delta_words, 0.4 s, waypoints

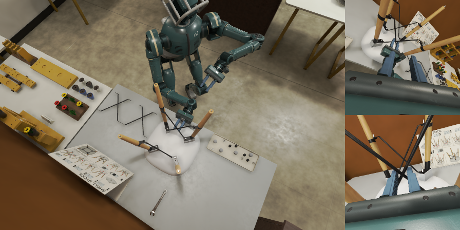R -36 1120 399, -49 -12 -86, -87 0 50, 21. L 132 949 588, -61 37 -70, -78 -45 44, 34. Base. Camera 2003, -5 91 40, 100 6 0

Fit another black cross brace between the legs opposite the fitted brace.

R down 4 tipaway 1 close 21 L right 0 B500500500
